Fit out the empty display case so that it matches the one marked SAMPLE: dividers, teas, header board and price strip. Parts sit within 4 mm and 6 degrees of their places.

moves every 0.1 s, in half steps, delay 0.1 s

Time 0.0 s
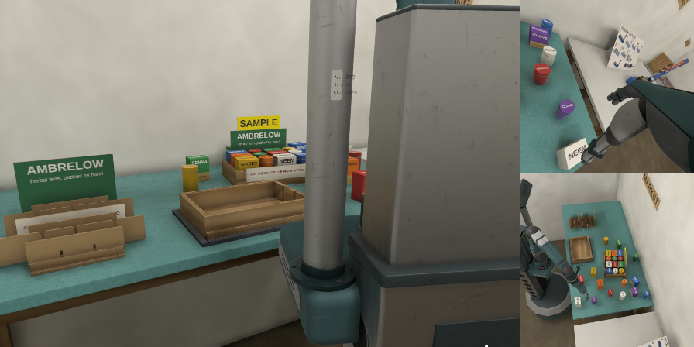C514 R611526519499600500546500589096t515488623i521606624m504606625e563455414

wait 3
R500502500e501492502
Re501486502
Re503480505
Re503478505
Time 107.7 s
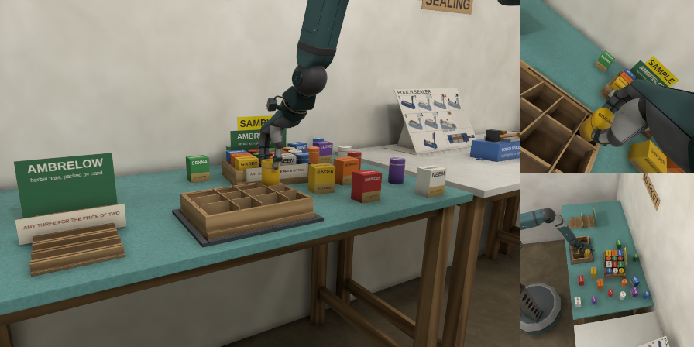C514 R503555489491599494454501589040t515519624i521574625m504574625e545422439

R500530500
R500516500
hold
hold
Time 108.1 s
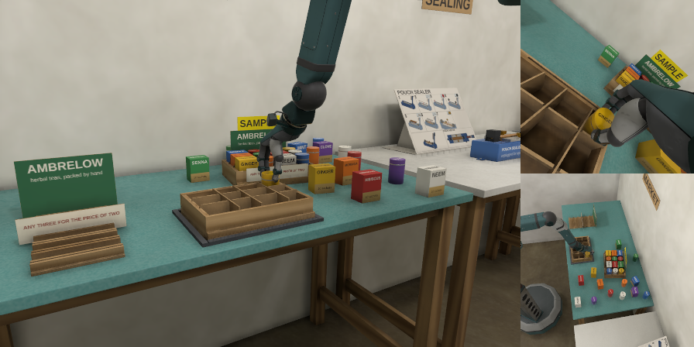C514 R503562488491599494454501589040t515518624i521573625m504574625e545429440

Rt500506500i500496500
R502502500500500500500t500502500i500499500m500499500
Rt500499500i500501500m500501500
Rt500497500i500503500m500504500
Rt500496500i500505500m500505500
hold
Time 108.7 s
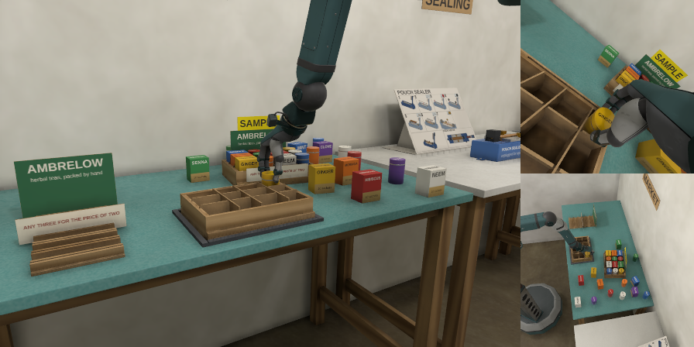C514 R504562489491599495454501589045t515516625i521575625m504576625e545429440

Rm500503500
hold
R500496500i500501500
R498480500
R494462500500500502500
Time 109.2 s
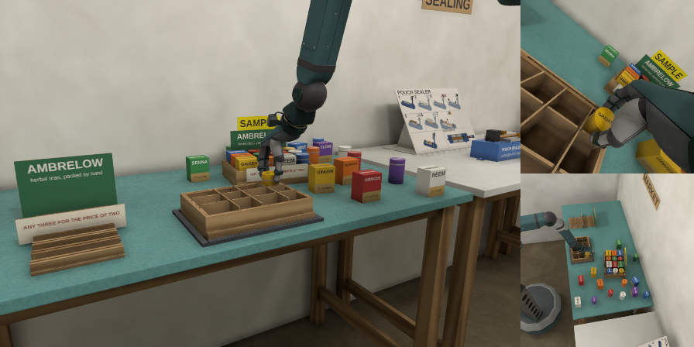C514 R504562489491599495454501589051t515513625i521579625m504580625e545429440

R472456496497504508500
R445464490495508514500t500501500
R419480487493512520500
R407492486491514521500
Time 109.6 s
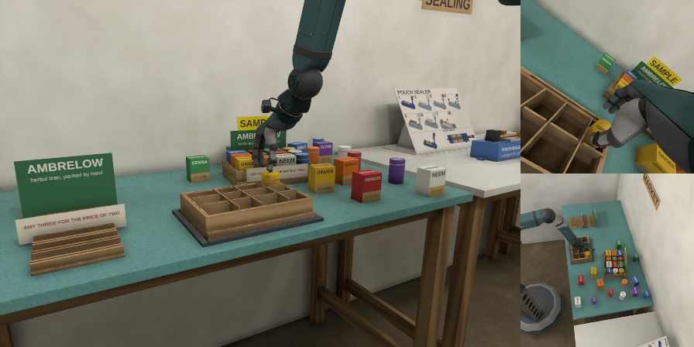C514 R498554488486599493456500590052t515513625i521579625m504580625e543423438

R415498486491514519500
R429500489493512518500
R446500492495508514500
R462500493497506510500
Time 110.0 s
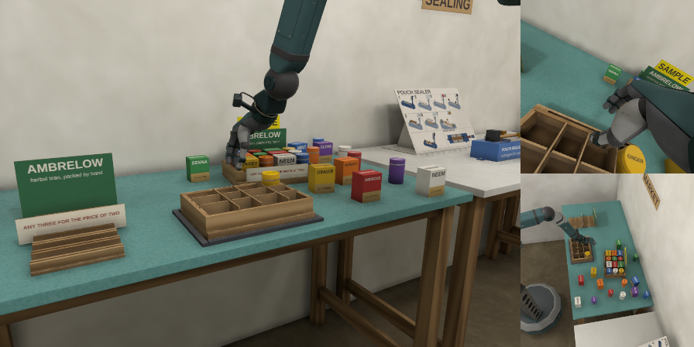C514 R480553485471595489465500594051t515514625i521579625m504580625e537427433

R482500497
R494500498
R500500498500500500500
hold
